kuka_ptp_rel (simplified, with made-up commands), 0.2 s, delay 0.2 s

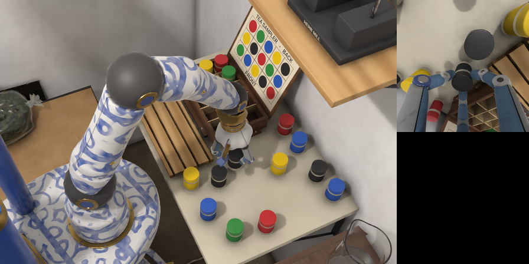R joints 43 16 33 127 -17 33 -86, 438 -91 919, 12 -4 -99, 5 100 -3, 34, tips 0 -25 146, 21 12 146, -22 13 146. Torso joints 520. Base. Camera -131 -556 2054, 39 42 -82, 74 -67 1

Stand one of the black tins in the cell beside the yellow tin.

PTP_REL {A1 -0.76, A2 -2.64, A3 1.55, A4 -3.07, A5 2.87, A6 5.25, A7 -0.26}
GRIP(19.4)
